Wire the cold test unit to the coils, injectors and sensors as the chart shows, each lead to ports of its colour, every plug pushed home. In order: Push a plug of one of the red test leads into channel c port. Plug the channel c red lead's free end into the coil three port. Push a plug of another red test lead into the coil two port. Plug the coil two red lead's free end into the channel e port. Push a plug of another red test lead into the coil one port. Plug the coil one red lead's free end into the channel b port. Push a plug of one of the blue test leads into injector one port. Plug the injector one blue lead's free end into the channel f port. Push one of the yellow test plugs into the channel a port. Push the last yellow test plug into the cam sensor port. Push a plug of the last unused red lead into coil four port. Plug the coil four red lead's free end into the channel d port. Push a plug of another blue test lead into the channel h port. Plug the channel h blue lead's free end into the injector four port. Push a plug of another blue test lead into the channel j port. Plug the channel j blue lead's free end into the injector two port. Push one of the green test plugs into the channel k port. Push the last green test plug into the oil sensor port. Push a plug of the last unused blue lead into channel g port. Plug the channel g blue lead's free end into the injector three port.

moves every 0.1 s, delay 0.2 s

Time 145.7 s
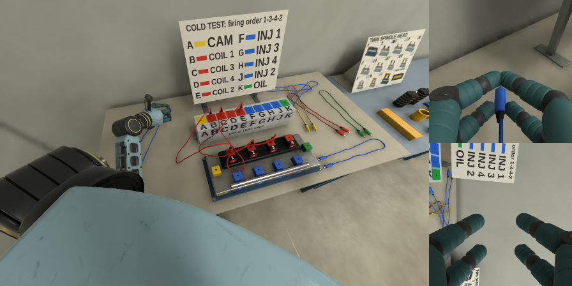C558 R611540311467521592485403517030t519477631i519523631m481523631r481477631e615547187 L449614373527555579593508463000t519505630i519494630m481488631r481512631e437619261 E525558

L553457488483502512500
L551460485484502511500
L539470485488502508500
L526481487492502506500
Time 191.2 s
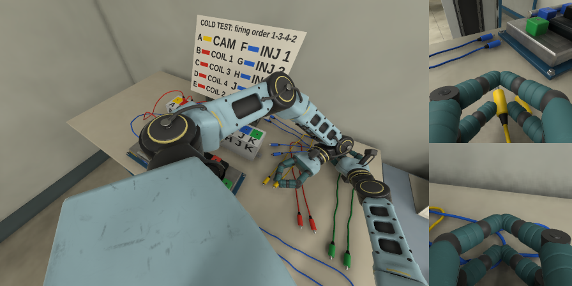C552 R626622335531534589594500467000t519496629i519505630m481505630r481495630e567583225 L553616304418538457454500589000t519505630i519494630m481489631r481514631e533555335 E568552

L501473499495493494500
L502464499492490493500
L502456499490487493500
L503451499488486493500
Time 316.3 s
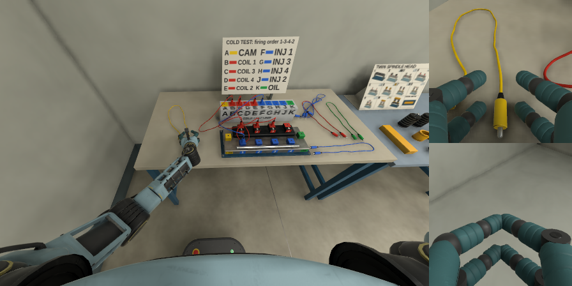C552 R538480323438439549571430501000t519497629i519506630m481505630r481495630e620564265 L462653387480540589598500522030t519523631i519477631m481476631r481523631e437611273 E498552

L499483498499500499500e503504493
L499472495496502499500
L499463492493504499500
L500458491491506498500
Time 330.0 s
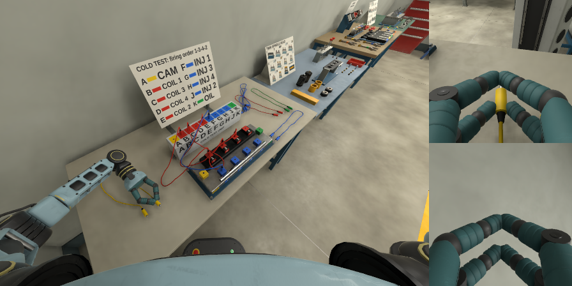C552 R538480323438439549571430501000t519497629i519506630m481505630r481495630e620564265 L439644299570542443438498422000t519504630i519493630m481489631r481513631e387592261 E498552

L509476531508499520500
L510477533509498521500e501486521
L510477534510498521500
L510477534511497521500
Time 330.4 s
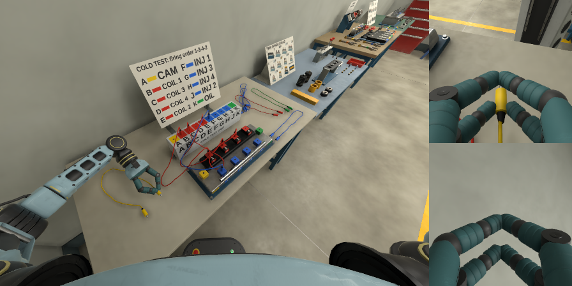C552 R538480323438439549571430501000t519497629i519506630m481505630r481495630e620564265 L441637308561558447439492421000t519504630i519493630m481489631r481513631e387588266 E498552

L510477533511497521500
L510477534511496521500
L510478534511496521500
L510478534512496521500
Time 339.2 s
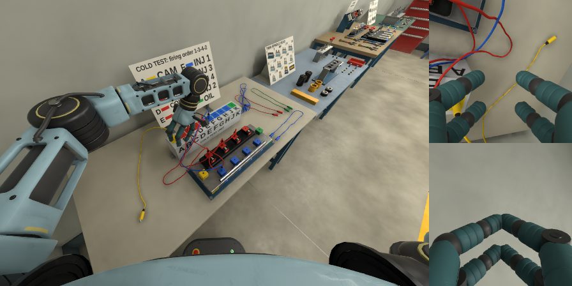C552 R538480323438439549571430501000t519497629i519506630m481505630r481495630e620564264 L463608341465588466457453423029t519523631i519477631m481477631r481524631e427552306 E498552

L482510472476507496500e499498499
L481509471476506494500e497499499
L480510471477506492500e496499500
L479511470477505491500e493502499
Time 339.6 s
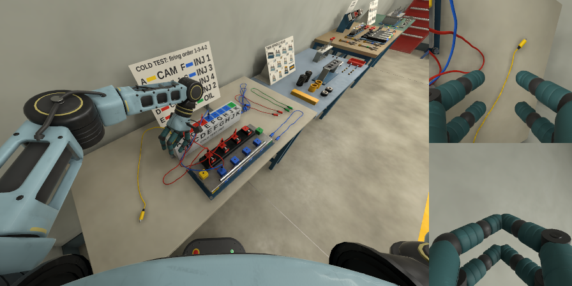C552 R538480323438439549571430501000t519497629i519506630m481505630r481495630e620563264 L457611332464577446449436443029t519523631i519477631m481477631r481524631e426550306 E498552

L479511470478505489500e488505497
L479511469479505488500
L478512469480505486500
L478512468481505484500
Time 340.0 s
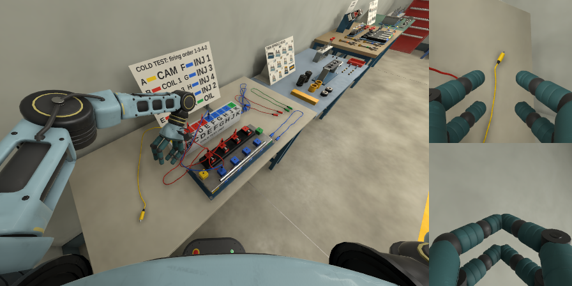C552 R538480323438439549571430501000t519497629i519506630m481505630r481495630e620564264 L450615322468564430439430464029t519523631i519477631m481477631r481524631e422551305 E498552

L477512468483505483500
L477512468485505481500
L477514468486504480500
L477516468488504479500
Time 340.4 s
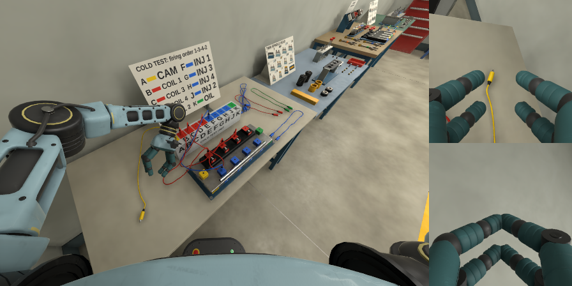C552 R538480323438439549571430501000t519497629i519506630m481505630r481495630e620563264 L443618311474553419424437483029t519523631i519477631m481477631r481524631e413555302 E498552

L477519469489504479500
L477523470491505478500e476513484
L478528470493505477500e478514484
L479532471495505476500e480515484
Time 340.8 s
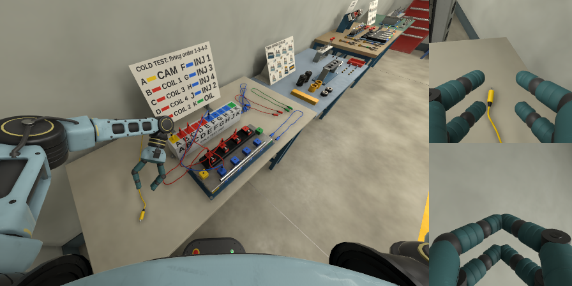C552 R538480323438439549571430501000t519497629i519506630m481505630r481495630e620563264 L436624301482546413411455495029t519523631i519477631m481477631r481524631e403560297 E498552

L479535472497505477500e482516484
L480535474498505477500
L483533477500505480500
L487528482501504484500
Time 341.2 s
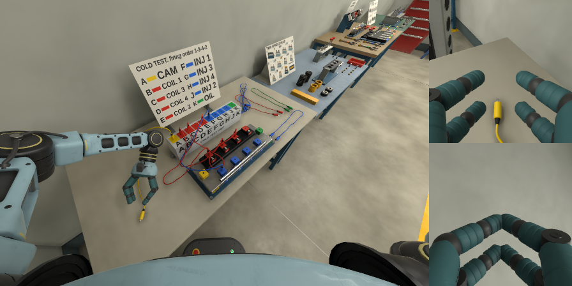C552 R538479323438439549571430501000t519497629i519506630m481505630r481495630e620563264 L429635291489544411402481503029t519523631i519477631m481477631r481524631e396565291 E498552

L491520488501503490500
L495511493
L498505497
hold
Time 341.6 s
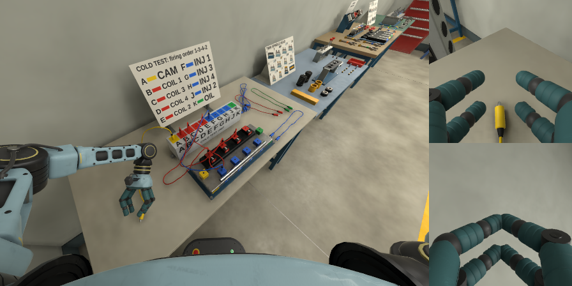C552 R538479323438439549571429501000t519497629i519506630m481505630r481495630e620563265 L425644286493546411400500507029t519523631i519477631m481477631r481524631e394569288 E498552

hold
hold
L500508502495497500500t500495500i500505500m500505500r500496500
L501517505491494500500
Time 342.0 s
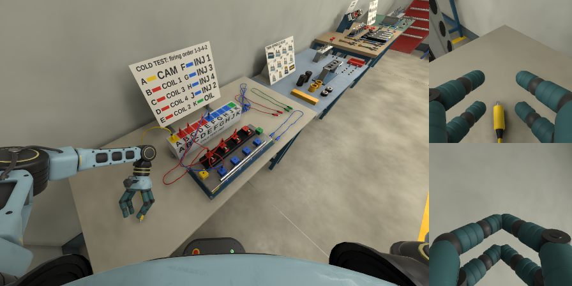C552 R538479323438439549571430501000t519497629i519506630m481505630r481495630e620563265 L425645286493546411400500507029t519523631i519477631m481477631r481524631e394569288 E498552

L501523505491495500500r500496500
L501523504495497500500t500497499i500505499m500505499r500496499
L501517501t500491497i500514495m500514495r500487496
L501511499t500501500i500501500m500501500r500499500
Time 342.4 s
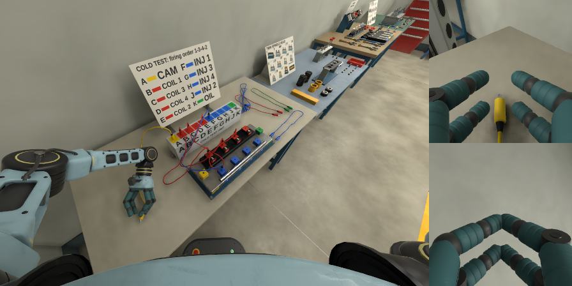C552 R538479323438439549571430501000t519497629i519506630m481505630r481495630e620563264 L425651287498537407400500502019t519518631i519482631m481482631r481519631e400576290 E498552

L500506499t500503501i500497501m500497501
Lm500493502r500504502
Lm500496501
Lr500502501
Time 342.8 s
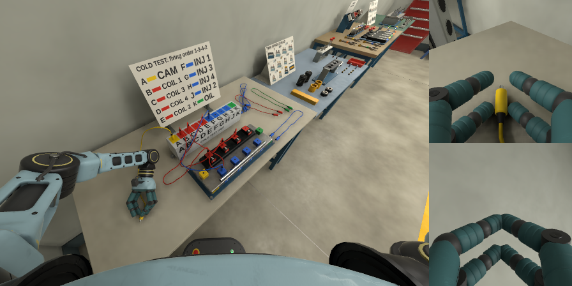C552 R538479323438439549571430501000t519497629i519506630m481505630r481495630e620563265 L425654288498537407400500502018t519518631i519484631m481484630r481516630e402578291 E498552

Lm500497501r500503501
hold
Lt500495500i500505500m500503501r500497501
hold
Lt500495500i500505500m500504500r500496500
Lt500495500i500505500m500505500r500494500
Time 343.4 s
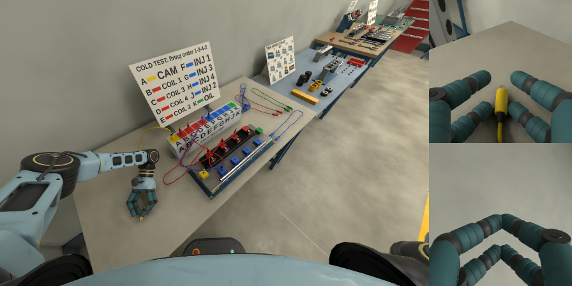C552 R538480323438439549571430501000t519497629i519506630m481505630r481495630e620563265 L425654288498537407400500502013t519515631i519485631m481484631r481516631e402578291 E498552

Lt500495500i500505500m500506500
Lt500495500i500505500m500506500r500494500
Lt500495500i500505500m500501499r500498499
Lt500495500i500505500m500501499
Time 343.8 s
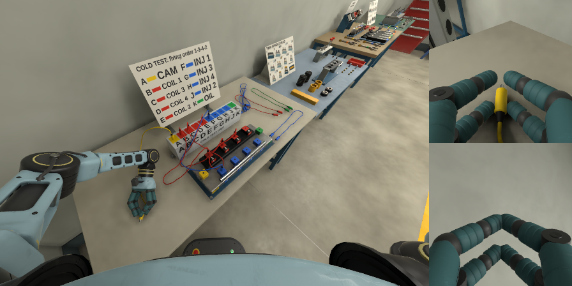C552 R538479323438439549571430501000t519497629i519506630m481505630r481495630e620563265 L425654288498538407400500502002t519509631i519491631m481487632r481514632e402578291 E498552

L500499497t500499499i500503499m500506498r500493498
L500495498t500496497i500508496m500512496r500487495
L499488498t500492495i500514492m500518492r500481492
L499480499t500490494i500515491m500520490r500479490e491485500
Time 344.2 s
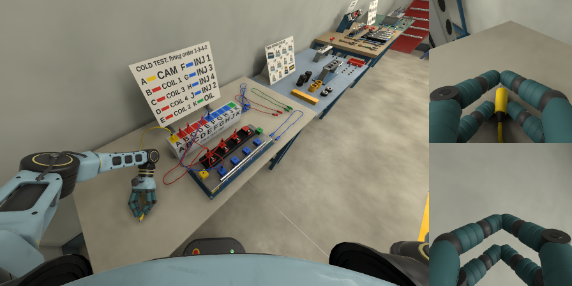C552 R538479323438439549571430501000t519497629i519506630m481505630r481495630e620563264 L425653287498538407400500502000t519506630i519494631m481488631r481513632e402578290 E498552

L500479499t500491496m500520491
Lt500491496r500480491
L500493499
hold
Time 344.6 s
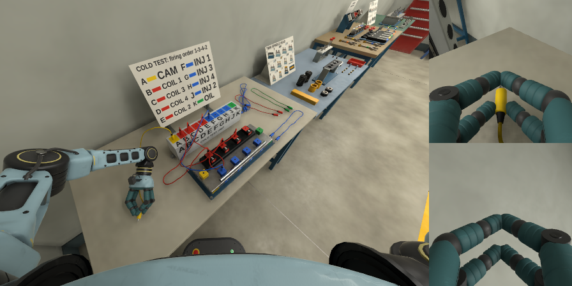C552 R538479323438439549571430501000t519497629i519506630m481505630r481495630e620563265 L425648287498538408400500502000t519506630i519495630m481488631r481513631e399574290 E498552

hold
hold
L503493501502500500500
L508487503506500501500
L515482506511500501500
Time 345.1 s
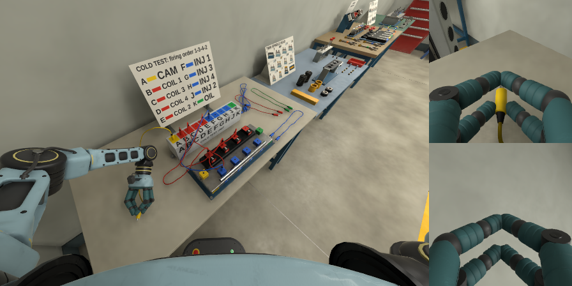C552 R538479323438439549571430501000t519497629i519506630m481505630r481495630e620563264 L425647287498538407400500502000t519506630i519495630m481488631r481513631e398573290 E498552

L522481509515499502500
L528481512519499503500
L532483514521498503500
L534484515523498503500
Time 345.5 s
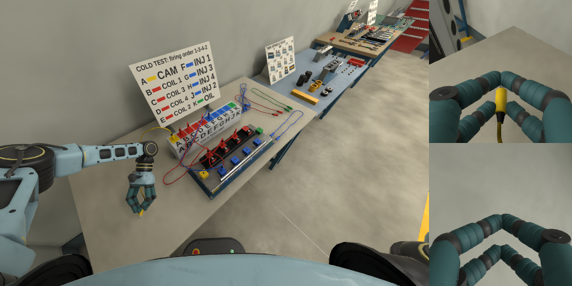C552 R538479323438439549571430501000t519497629i519506630m481505630r481495630e620563265 L430642290498550413400498502000t519506630i519495630m481488631r481513631e395567289 E498552

L535485515523498503500e499480503
L534485515524498503500e502481505
L534486515523498502500e504482506
L534487515524497502500e505484506
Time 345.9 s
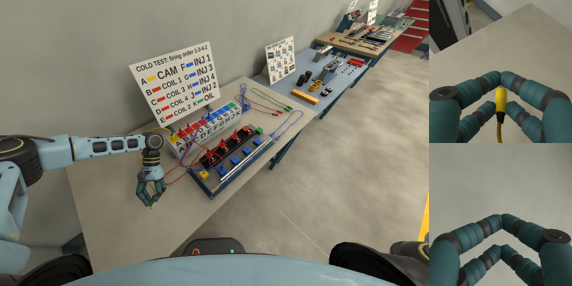C552 R538480323438439549571430501000t519497629i519506630m481505630r481495630e620564264 L442637296496571429400494499000t519506630i519495630m481488631r481513631e394560290 E498552

L535487515524497502500e508484508
L534487515524497501500
L534487515524497501500
L534487515524497501500
